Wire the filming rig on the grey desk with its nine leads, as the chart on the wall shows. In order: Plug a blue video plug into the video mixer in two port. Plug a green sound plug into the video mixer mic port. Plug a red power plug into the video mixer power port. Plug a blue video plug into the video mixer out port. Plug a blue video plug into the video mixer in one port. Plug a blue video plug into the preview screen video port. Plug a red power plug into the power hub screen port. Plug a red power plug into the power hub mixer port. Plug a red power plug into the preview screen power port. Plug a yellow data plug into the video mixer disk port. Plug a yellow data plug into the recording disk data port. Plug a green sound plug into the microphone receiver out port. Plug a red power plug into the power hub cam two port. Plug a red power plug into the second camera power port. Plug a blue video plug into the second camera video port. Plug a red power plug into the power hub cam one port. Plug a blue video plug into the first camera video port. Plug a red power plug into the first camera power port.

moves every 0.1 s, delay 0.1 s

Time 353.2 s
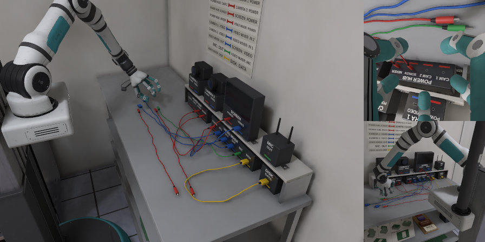C532 R460665575560579486563465569072t500456647i542487647m526536646r474536647l458486647e399539521

R502503501517530506500
R503503502517530505500
R503503503516530505500
R503502503515530505500
R505503502514531506500
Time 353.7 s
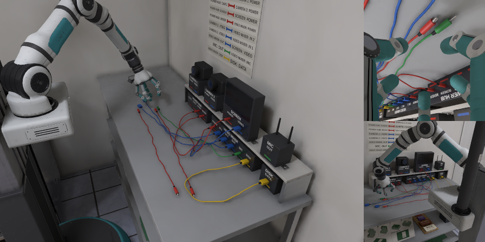C532 R461667577541590484591460510072t500456647i542487647m526536646r474536647l458486647e404541520

R506503502514531506500
R506503501513532506500
R506503501512532507500
R508504501512532507500
R509505500511532507500
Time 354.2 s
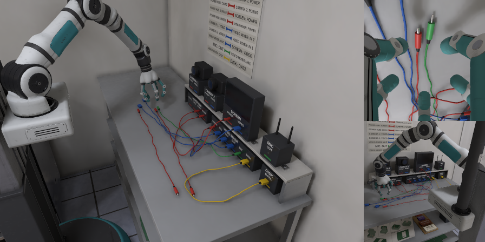C532 R463670579520597488582477447072t500456647i542487647m526536646r474536647l458486647e411544519

R509505499510532508500
R509505499510532508500
R509507498509530507500
R506509498505518505500
R501510498
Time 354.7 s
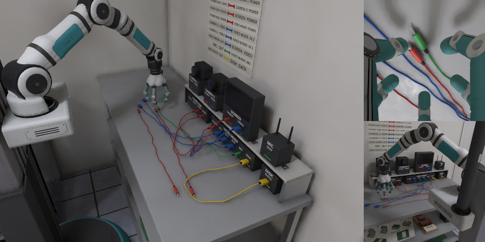C532 R468674580501600500537499407072t500456647i542487647m526536646r474536647l458486647e419547516

R499507499
hold
hold
hold
R496502494493501498500
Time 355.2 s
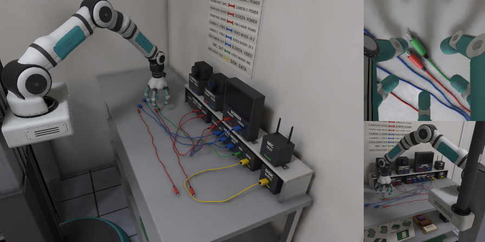C532 R469677580499600501532501405072t500456647i542487647m526536646r474536647l458486647e421550516

R492506490486501495500
R491509493484501494500
R493509497483500495500
R495508499482500495500
R496507500483500495500
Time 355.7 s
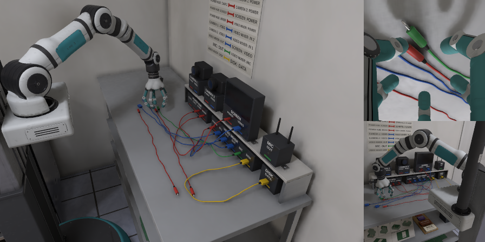C532 R466681577508596475530474408072t500456647i542487647m526536646r474536647l458486647e418557522

R497506500489500496500
R499505500495500498500
R505502498
R509500496
R512499495
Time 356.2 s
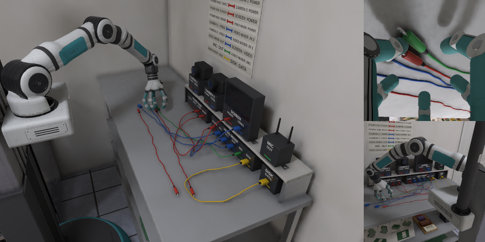C532 R467684577513591462528460413072t500456647i542487647m526536646r474536647l458486647e416568528

R513499495
R514499496
R513498497501500500500
R508493497507500502500
R501489497512500503500
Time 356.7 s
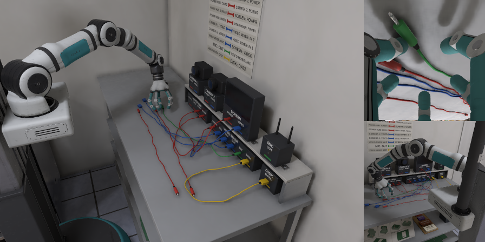C532 R474684576512592463529461412072t500456647i542487647m526536646r474536647l458486647e420571527

R500488499513500503500
R501491502511500503500
R502492504510500503500
R502492504510500503500
R502493504510503502500
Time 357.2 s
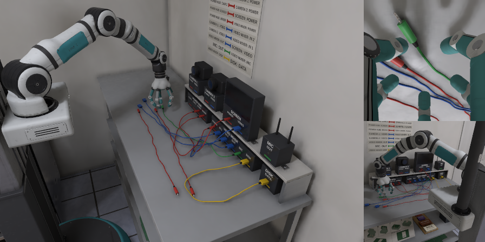C532 R475679578506599484531483406072t500456647i542487647m526536646r474536647l458486647e422559521

R500494505510507502500
R500494505510508503500
R500495504510507502500
R500497502506504501500
hold
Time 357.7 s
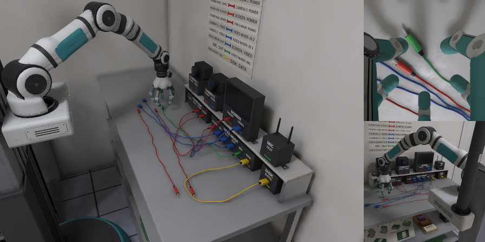C532 R475677581501600501520501402072t500456647i542487647m526536646r474536647l458486647e423553516

hold
hold
Ri489503500m493491500r507491500l511503500
Ri492503502m494492501l508503502
Ri492503502m494491501r507490500l508503502
Ri492503502m495493500r505493500l508503502
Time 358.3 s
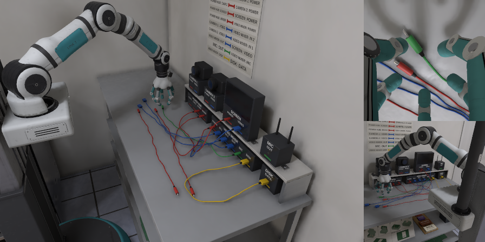C532 R475677581500600501520501402063t500456647i535488648m522530647r479530647l465488648e423553516

Ri491503501l509503501
Ri489503499l511503499
Ri488504498l513504497
Ri489503497l511503497
Ri493502498l507502498
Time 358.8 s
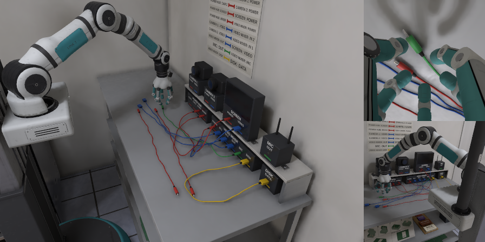C532 R475677581500600501520501402052t500456647i522493649m517523647r483523647l478493649e423553516

hold
hold
R498507499500501500500
R497515500500502500500
R496519500501503501500
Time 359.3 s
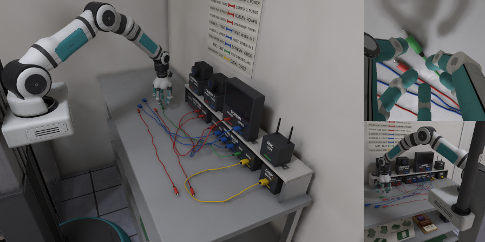C532 R475678581500600501519501402051t500456647i516495647m517523647r484523647l485495647e424554517

R497517500
R498513499500501500500
R499508500
R499506500
R499505500
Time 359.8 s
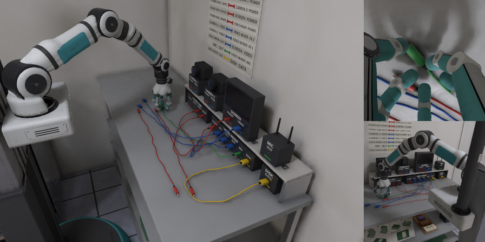C532 R474687582499600501516501401051t500456647i516495647m517523647r484523647l485495647e425559519

hold
hold
hold
hold
Rm495493501r505493501
hold
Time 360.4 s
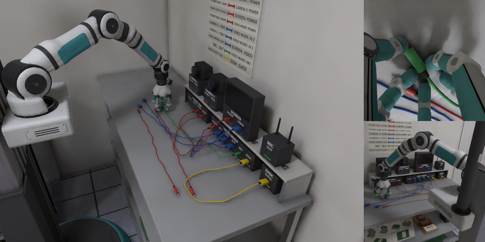C532 R474688582499600502516502401052t500456647i516495647m517523647r484523647l485495647e425561519

Rm495493501r505493501
Rm495493500r505493500
Rm495493500r505493500
Rm495493499r505493499
Rm495493498r505493499
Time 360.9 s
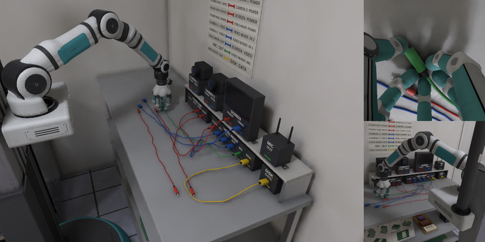C532 R473688582499600502516502401036t500456647i516495647m510513649r491513649l485495647e425561519

Rr505492498
Rr504495498
Rr502498498
Rr501500498
hold
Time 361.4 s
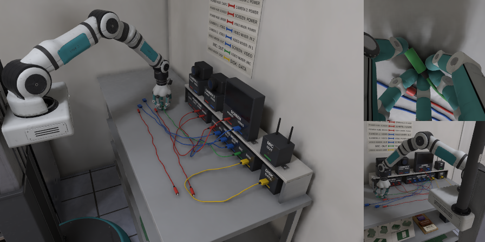C532 R474688582499600502516502401026t500456647i516495647m507507648r494506648l485494647e425561519

R500499498501500500500
R499499497508500501500
R499499497515500502500
R500498496518500502500m497499499r501500500
R500498495519500502500r501500500
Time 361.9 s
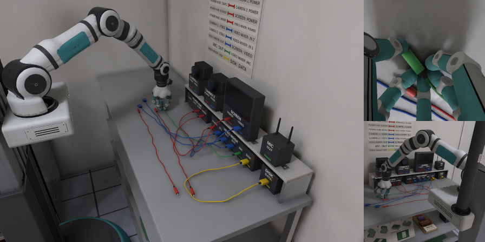C532 R473689582497599513516513402026t500456647i516495647m506507647r494507647l485495647e426557516

R500498495518500502500m498500500
R501498496518500503500m499500500
R500499496518500503500
R500500496518500502500
R500500496518500502500
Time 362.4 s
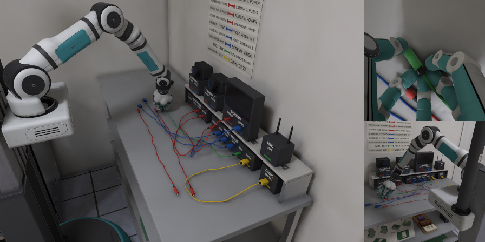C532 R473688581492589545514546412025t500456647i516495647m505507647r494507647l485495647e432553509

R500499496518500502500
R500499497512500501500
R501498499505500500500
hold
R499499499
